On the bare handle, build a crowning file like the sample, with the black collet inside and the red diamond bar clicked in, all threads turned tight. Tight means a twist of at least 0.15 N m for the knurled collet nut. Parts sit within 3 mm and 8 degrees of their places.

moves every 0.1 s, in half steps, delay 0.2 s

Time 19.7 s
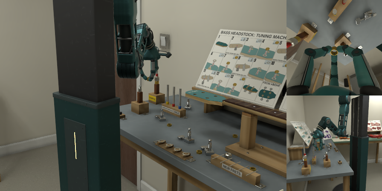C515 R504590655496600504433500426016t500483652i515508652m486508652e484564585

R473500481
R490502492
hold
hold
R498514502500498498500
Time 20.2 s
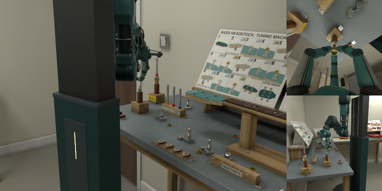C515 R495589648496600503436499424016t500483652i515508652m486508652e482565577

R498530502
R498534500502500498500
R500528500502500500500
R504520500502500508500
R506514500502502514500
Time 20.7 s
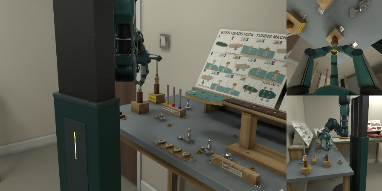C515 R495595648497600503436500423016t500483652i515508652m486508652e481566573

R506510498503502516500
R504508498502500514500
R502506500
R498504500
R496504500
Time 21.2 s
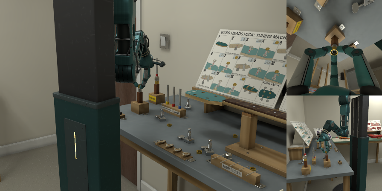C515 R496598648485599505436495423016t500483652i515508652m486508652e481566572

R496504500500500496500
R498504500498500490500
R498504500498500486500
R498504500500500490500
R498502500500500496500
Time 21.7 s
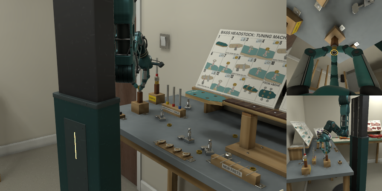C515 R495599648492600504436498423016t500483652i515508652m486508652e481566571

hold
hold
R500504500500500496500t500511495i487491492m513491492
R500510500498500492500t500520489i476485483m524485483
R500512500t500528482i467480473m532480473
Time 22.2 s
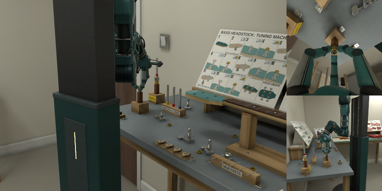C515 R495600648495600504436500423016t500483652i514508652m486508652e481566571

R500510502t500521488i474484482m526484482
R500508500t500507497i491494495m509494495
Rt500499500i501500500m499500500
Rt500498500i501501500m499501500
Rt500498500i502501500m498501500
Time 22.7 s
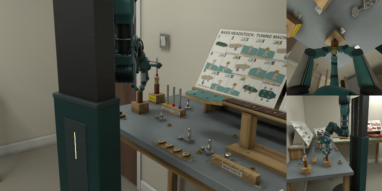C515 R495602648497600503436500423017t500483652i515509652m486508652e481566571

Rt500498500i502501500m498501500
Rt500496500i503502500m497502500
Rt500497500m497502500
Rt500498500i502501500
Rt500499500m498501500
Ri501501500
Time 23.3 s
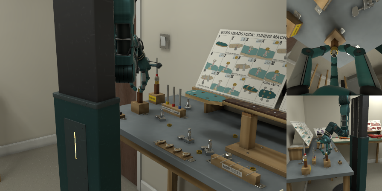C515 R495602648497600503436500423027t500478652i519511652m481511652e481566571

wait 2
R500484500
R500466498
R494458494500502500500
R488460488500504498500
R475472473500512498500
R462490457500518498500
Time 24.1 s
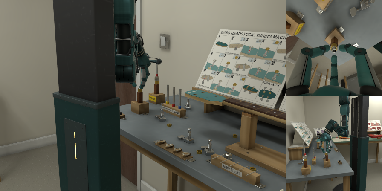C515 R494595648497600504435501424029t500477652i520512652m480511652e481566572

R454512450498522498500
R450532448498524498500
R450556450498528498500
R452574454496530500500
R459582461496530502500
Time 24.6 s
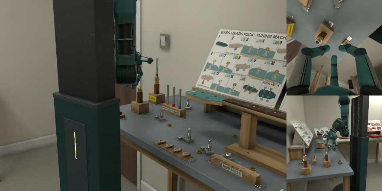C515 R483597635501600504422503438029t500477652i520512652m480511652e483565562

R465580469496526502500
R475562479496520502500
R484540489498512502500
R492520496498506502500
R498506498
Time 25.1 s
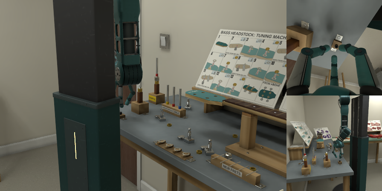C515 R474617626501600500409501458029t500477652i520512652m480511652e485565560

hold
hold
R498510500
R498522498
R498526500
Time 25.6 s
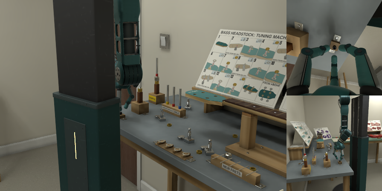C515 R473619626500600500409500459029t500477652i520512652m480511652e485565560

R500526500
R500516500
hold
hold
Rt500502500i498499500m502499500
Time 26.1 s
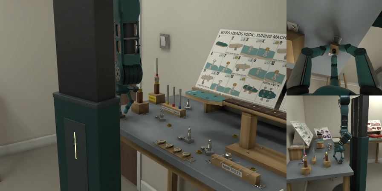C515 R473624626500600500409500459029t500477652i520512652m480511652e485565560

Rt500504500i496498500m504498500
hold
Rt500504500i496498500m504498500
Rt500504500i496498500m504498500
Rt500504500i496498500m504498500
Rt500504500i496498500m504498500
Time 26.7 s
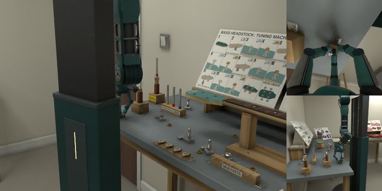C515 R473624626500600500409500459018t500483652i515509652m485509652e485565560

Rt500504500i496498500m504498500
Rt500504500i496498500m504498500
Rt500499500i498499500m500500499
Rt500502498i496498497m505497497
Rt500506497i492495495m509495495
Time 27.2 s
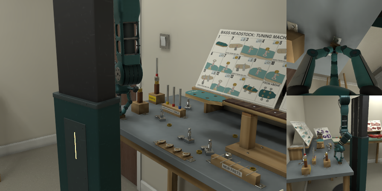C515 R473624626500600500409500459010t500487653i512507653m488507653e485565560

hold
hold
R500484500
R500466502
R504452504
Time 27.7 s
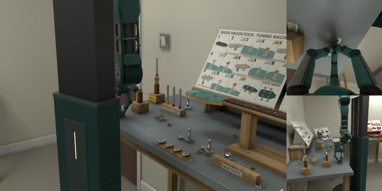C515 R473623626500600500409500459008t500487652i510506652m489506652e485565560

R510442510
R525426525
R539414539500498500500
R550412550
R556418556500496498500
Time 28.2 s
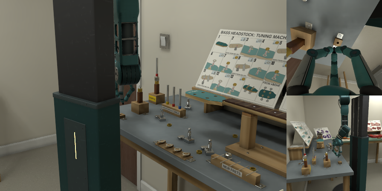C515 R478605631500600500409500459008t500487652i510506652m489506652e483566564

R560432560
R560448560500498500500
R548466548500498500500
R531482533500498498500
R515492516
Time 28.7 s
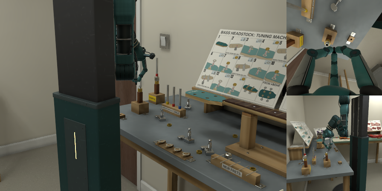C515 R493588646499600500410499457008t500487652i510506652m489506652e480565582

hold
hold
R500500500
R500502500500500498500
R498508502494500488500
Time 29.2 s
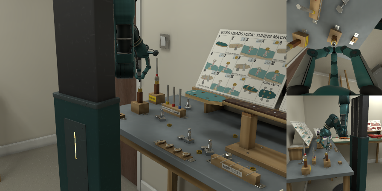C515 R495587648500600500410500456008t500487652i510506652m489506652e480564585

R496514502487500476500t500506497i494496497m507494496
R492516502483500471500m507494496
R492516502483500473500m507494496
R494514504487500482500m507494496
R498512502m507494496
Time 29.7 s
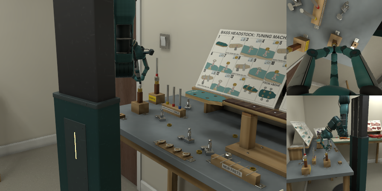C515 R494590648520597488411513455008t500488652i511506652m489506652e478563588

R500508500500500498500m507494496
R498504500m507494496
R496504502m507494496
R496506502m507494496
R498506502500498504500m507494496
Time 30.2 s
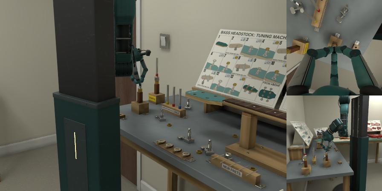C515 R494593649523596486412515455008t500488652i511506652m489506652e477563589

R500506500502498506500m507494496
Rm507494496
R502500498m507494496
Rm507494496
Rm507494496
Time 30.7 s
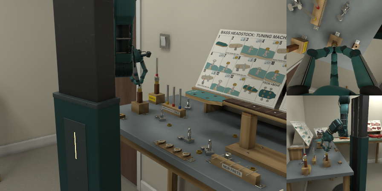C515 R494594649521597487412513454008t500488652i511506652m489506652e477564588

R500500500502502502500t500508496i490494494m510492494
R506502498508502512500t500517491i480488486m521486486
R510502494515500523500t500525483i469482474m531480473
R510502494517500525500t500526482i469482473m532480471
R508504494515500521500i470482474m533479471
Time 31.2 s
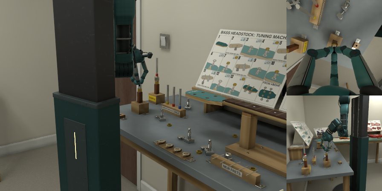C515 R494594649512599493411508456006t500489651i509505651m489506652e479564585

R504508496510500514500t500524484m533479470
R502510500t500518489i476486482m526483480
R500508500t500506497i491495495m510494495
Rt500499500i501500500m499500500
R500500500t500499500
